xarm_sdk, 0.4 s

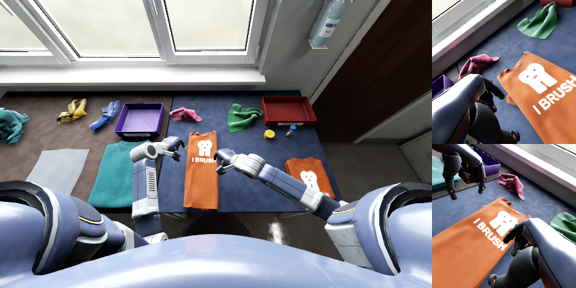R 370 -9 98, -10 30 -95, 94 35 1, 41, tips 15 9 124, 15 85 125, 6 44 74, -10 40 66, -21 40 59. L 441 175 93, -1 -18 -98, -97 22 -3, 41, tips 15 -9 125, 15 -85 126, 7 -43 74, -10 -41 66, -21 -39 59. Base. Head 0 60. Camera 99 0 776, 50 0 -87, 0 -100 0
right.set_servo_cartesian([370.5, -9.0, 98.2, 179.2, -18.5, 110.8])
right.set_gripper_position(360)
right.move_thumb(15.0, 8.5, 124.0)
right.move_index(15.3, 84.7, 125.3)
right.move_middle(5.7, 43.5, 74.3)
right.move_ring(-10.2, 40.1, 66.0)
right.move_little(-21.2, 39.5, 59.1)
left.set_servo_cartesian([441.2, 174.7, 93.1, -178.4, -10.0, -103.0])
left.set_gripper_position(359)
left.move_thumb(14.9, -8.6, 124.6)
left.move_index(14.7, -85.2, 125.8)
left.move_middle(6.6, -43.2, 73.8)
left.move_ring(-9.7, -40.5, 65.9)
left.move_little(-21.3, -38.6, 59.4)
base.move(0.0, 0.0, 0.0)
head.move(0.1, 60.2)

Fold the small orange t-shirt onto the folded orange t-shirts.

right.set_servo_cartesian([394.4, -4.5, 70.9, 179.7, -21.6, 96.9])
right.set_gripper_position(361)
right.move_thumb(15.1, 8.3, 124.0)
right.move_index(15.3, 84.9, 125.3)
right.move_middle(5.7, 43.6, 74.3)
right.move_ring(-10.3, 40.1, 66.0)
right.move_little(-20.9, 39.5, 59.2)
left.set_servo_cartesian([415.4, 150.1, 68.2, -180.0, -18.8, -93.8])
left.set_gripper_position(361)
left.move_thumb(15.0, -8.3, 124.6)
left.move_index(14.8, -85.4, 125.8)
left.move_middle(6.6, -43.2, 73.5)
left.move_ring(-9.7, -40.6, 65.7)
left.move_little(-21.0, -38.6, 59.5)
base.move(0.0, -0.1, 0.0)
